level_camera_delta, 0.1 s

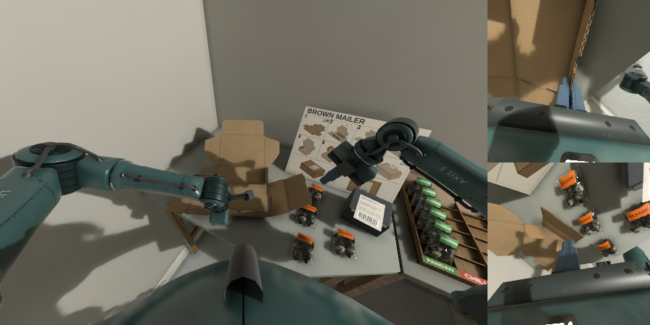R 254 383 334, -35 92 18, 60 37 -71, 0. L -66 508 294, 2 95 30, -4 30 -95, 3. Base. Head 0 43. Camera 561, 0 68 73, 100 0 0

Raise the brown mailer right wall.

R503499500499502500500 L540503497509494500497
